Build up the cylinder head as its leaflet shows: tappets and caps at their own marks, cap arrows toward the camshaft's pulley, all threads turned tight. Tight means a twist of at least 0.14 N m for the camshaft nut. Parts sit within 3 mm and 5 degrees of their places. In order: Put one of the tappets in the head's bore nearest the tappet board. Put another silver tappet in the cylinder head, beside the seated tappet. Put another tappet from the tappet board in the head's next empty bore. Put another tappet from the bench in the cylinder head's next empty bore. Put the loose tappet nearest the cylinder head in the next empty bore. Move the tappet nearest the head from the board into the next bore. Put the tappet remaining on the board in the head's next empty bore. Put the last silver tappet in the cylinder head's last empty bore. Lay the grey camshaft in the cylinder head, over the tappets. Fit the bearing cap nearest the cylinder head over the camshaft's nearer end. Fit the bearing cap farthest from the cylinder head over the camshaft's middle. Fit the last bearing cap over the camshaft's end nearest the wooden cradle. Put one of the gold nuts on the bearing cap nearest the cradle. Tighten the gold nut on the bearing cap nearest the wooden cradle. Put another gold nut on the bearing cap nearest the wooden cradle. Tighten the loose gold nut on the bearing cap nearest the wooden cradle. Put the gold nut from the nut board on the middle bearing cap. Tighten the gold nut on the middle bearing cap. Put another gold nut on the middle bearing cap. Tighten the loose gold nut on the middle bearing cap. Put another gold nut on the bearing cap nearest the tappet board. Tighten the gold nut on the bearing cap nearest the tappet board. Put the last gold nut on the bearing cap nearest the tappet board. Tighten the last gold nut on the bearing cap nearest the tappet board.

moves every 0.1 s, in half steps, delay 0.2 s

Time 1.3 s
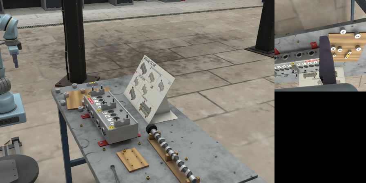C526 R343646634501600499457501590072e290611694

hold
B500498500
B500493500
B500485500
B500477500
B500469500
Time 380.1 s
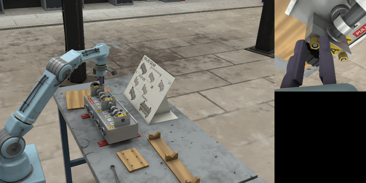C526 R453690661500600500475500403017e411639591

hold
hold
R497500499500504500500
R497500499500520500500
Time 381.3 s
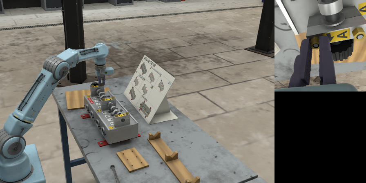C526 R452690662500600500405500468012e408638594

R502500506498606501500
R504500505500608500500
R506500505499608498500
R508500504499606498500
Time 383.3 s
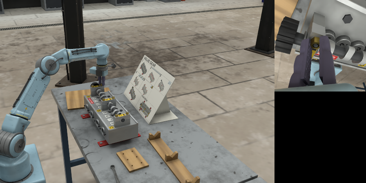C526 R454690662500600500583500445012e392643610

R501498496500510500500
hold
hold
R501498497500498500510
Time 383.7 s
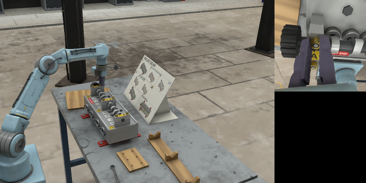C526 R454690662500600500571500429012e390643611

R501498497500498500508
hold
hold
R502500499498494501500
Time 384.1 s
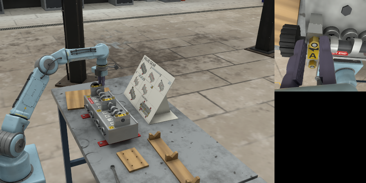C526 R455690661500600501571500429020e391643611

R505500496498478501500
R508500498500454500500
R507500502502422499500
R502500508500400500500
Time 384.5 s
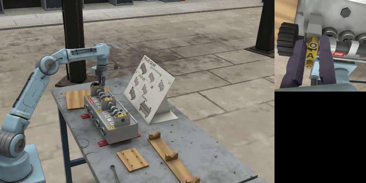C526 R455690661500600500579500439020e391643611

R501500510501392502500
R501500510501392502500
R499502509500392500500
R494502508500392500500
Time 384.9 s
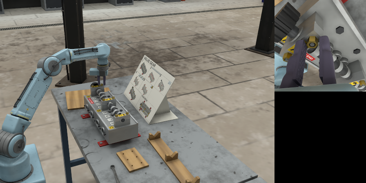C526 R456690663500600500600500508020e395642608

R494500508499392503500
R494500506499392503500
R491500505501392502500
R490500503502390499500
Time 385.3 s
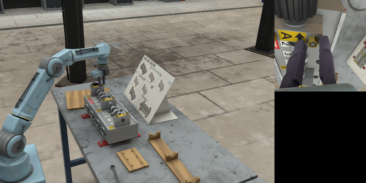C526 R455690664500600500563500578020e399642605

R492500502500394500500
R492500500500390500500
R491500499501392502500
R490500495501392502500
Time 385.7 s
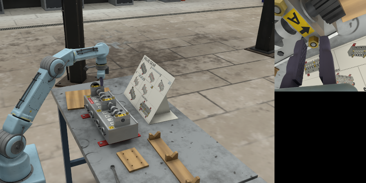C526 R453690665500600500485500599020e401641602

R492500494501392502500
R493500492500392500500
R497500490500392500500
R498500492501392502500
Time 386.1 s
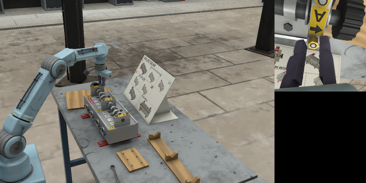C526 R451690664500600500418500557020e403639599

R500500492501394502500
R501500491502396499500
R501500491502396499500
R504500492501398502500
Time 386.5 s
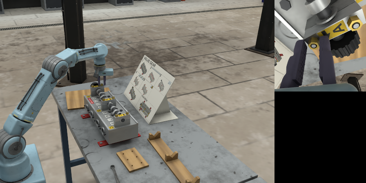C526 R451690662500600500402500479020e406638595

R506500494501396502500
R507500496501400502500
R506500498500422500500
R505500503500448500500
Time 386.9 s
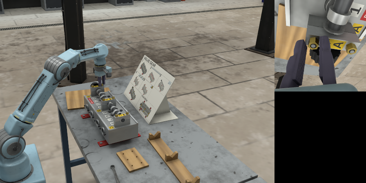C526 R452690660500600500444500417020e409638591

R503500503500474500500
hold
hold
R500500500500500500500
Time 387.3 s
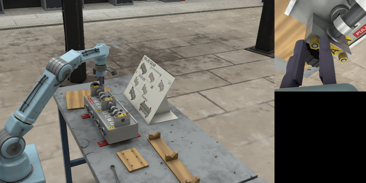C526 R453690661500600500474500403020e411639591

hold
R500500500500500500480
hold
hold
hold
